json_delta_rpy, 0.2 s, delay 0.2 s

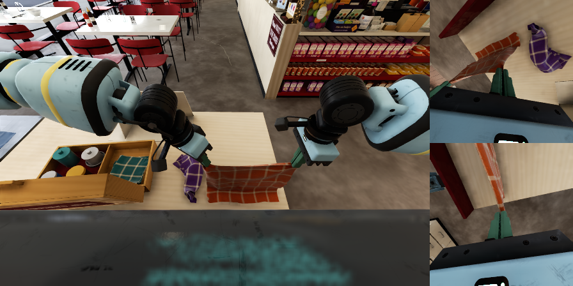R 340 -233 240, 0 0 -100, 100 -1 0, 2. L 344 27 238, 1 -39 -92, 65 71 -29, 2. Base. Head 0 52. Camera 106 0 623, 62 0 -78, 0 -100 0

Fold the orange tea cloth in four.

{"right": {"position": {"x": 14.6, "y": -0.5, "z": -15.1}, "grip": 0.00}, "left": {"position": {"x": 14.8, "y": 0.3, "z": -14.7}, "rotation": {"roll": 0.6, "pitch": -0.2, "yaw": -0.3}}}
